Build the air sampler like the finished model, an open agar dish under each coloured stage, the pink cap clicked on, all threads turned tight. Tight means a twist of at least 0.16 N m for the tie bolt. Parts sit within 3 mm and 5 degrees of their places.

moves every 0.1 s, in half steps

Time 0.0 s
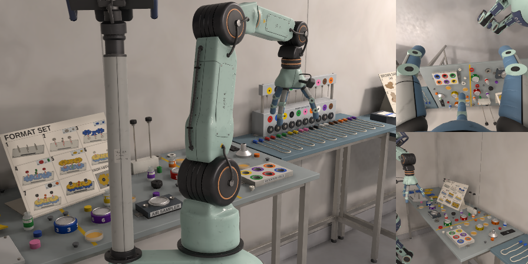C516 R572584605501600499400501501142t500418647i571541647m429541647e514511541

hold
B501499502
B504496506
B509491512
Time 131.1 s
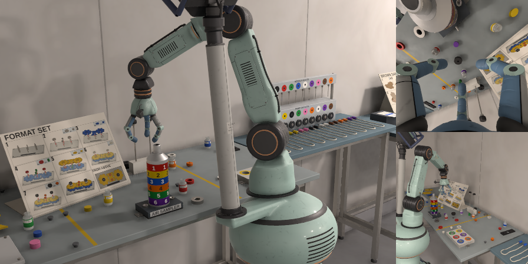C516 R454612644500600505415498553060t500462640i532519640m467519640e529513619

B501492491
B503485484
B504479478
B504474472
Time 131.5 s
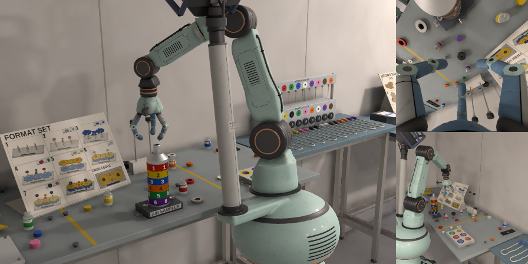C516 R460612653500600505417498556060t500462640i532519640m467519640e534513624

B504470468
B504467465
B504466464
B504466464
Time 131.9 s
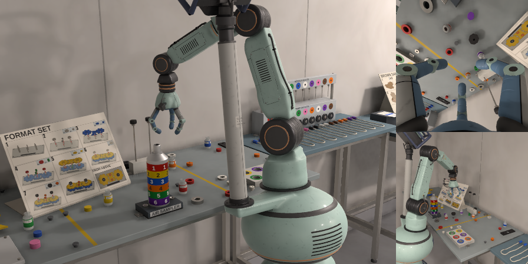C516 R475612671501600505424498564060t500462640i532519640m467519640e546513635

B504468467
B504472470
B504476474
B503482480
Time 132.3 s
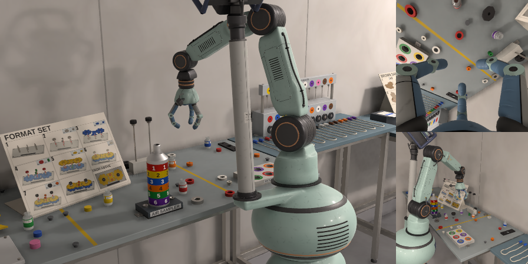C516 R492612687501600504430498571060t500462640i532519640m467519640e558513644

B502488487
hold
hold
hold
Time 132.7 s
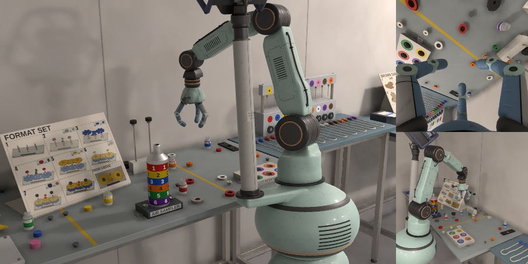C516 R495612690501600504432498573060t500462640i532519640m467519640e561513646

hold
hold
hold
hold
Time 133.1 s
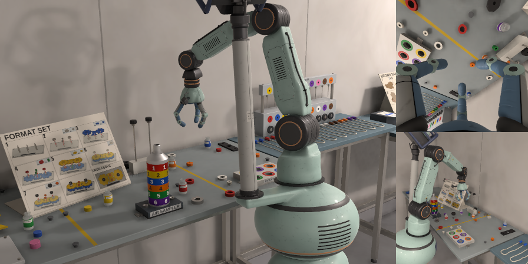C516 R495612690501600504432498573060t500462640i532519640m467519640e561513646

R507508518503524499500
R518516540503546499500
R527526564503554499500
R536532579503556497500
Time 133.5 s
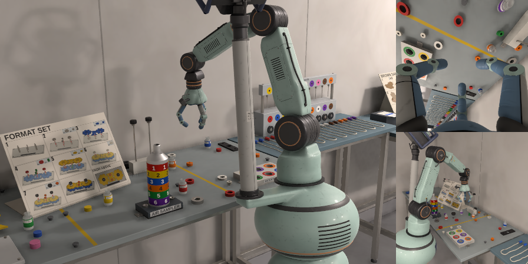C516 R499615698503600505454497589060t500462640i532519640m467519640e559514649

R539534586503556497500
R538534588503556497500
R538534588504554495500
R538534588504554495500
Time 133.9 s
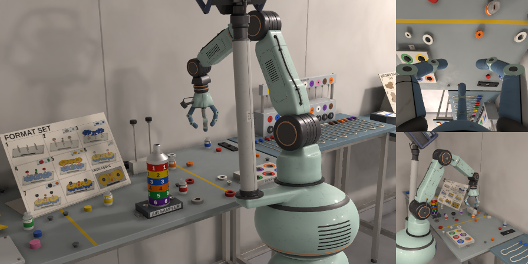C516 R508623717508600505495496600060t500462640i532519640m467519640e555519659

R538534588504554495500
R540536589502556496500
R540536589502556496500
R539534586502554494500
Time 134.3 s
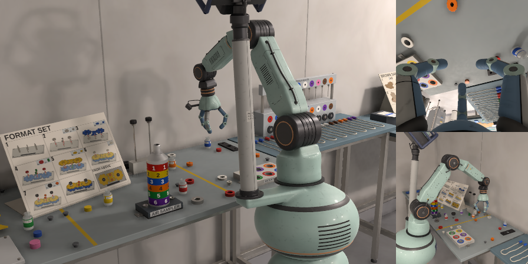C516 R516630737512599501536495593060t500462640i532519640m467519640e552528673

R538534588502554494500
R538536588502554496500
R538536588500554496500
R538534588500554496500
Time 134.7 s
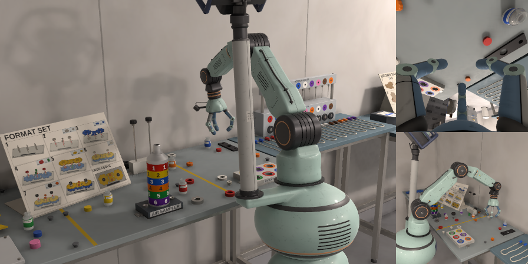C516 R525638756515599495571493570060t500462640i532519640m467519640e551541688

R540536589500556496500
R541536587500556496500
R536536583500554496500
R531534574499552497500
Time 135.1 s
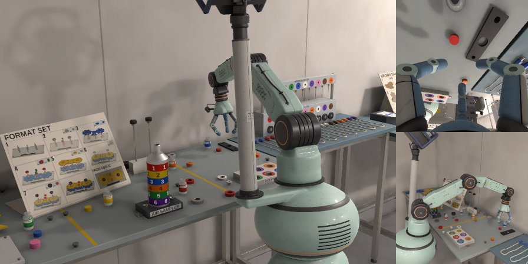C516 R534646774515598487593490535060t500462640i532519640m467519640e552562703

R523528553499550497500
R516520533499544497500
R508510517500530500500
R505504509500516500500
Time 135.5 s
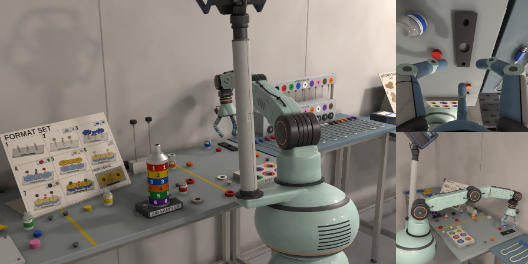C516 R537650782511598481599489504060t500462640i532519640m467519640e555581711

R500500504
hold
hold
hold
hold
